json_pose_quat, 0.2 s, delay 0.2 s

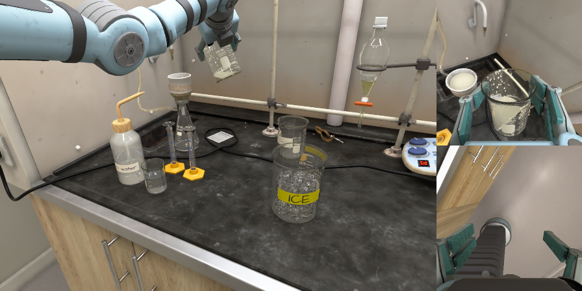R 553 -211 206, 0 0 -100, 0 -100 0, 120. L 433 757 295, 7 82 -57, 94 12 30, 78. Camera 318 -11 400, 12 88 -46, 99 -16 -5
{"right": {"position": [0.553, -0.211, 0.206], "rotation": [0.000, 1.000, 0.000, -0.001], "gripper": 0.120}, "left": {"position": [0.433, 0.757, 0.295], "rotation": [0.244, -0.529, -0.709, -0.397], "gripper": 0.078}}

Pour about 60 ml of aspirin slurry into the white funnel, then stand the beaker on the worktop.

{"right": {"position": [0.553, -0.212, 0.206]}, "left": {"position": [0.433, 0.757, 0.296], "rotation": [0.243, -0.529, -0.709, -0.397], "gripper": 0.066}}
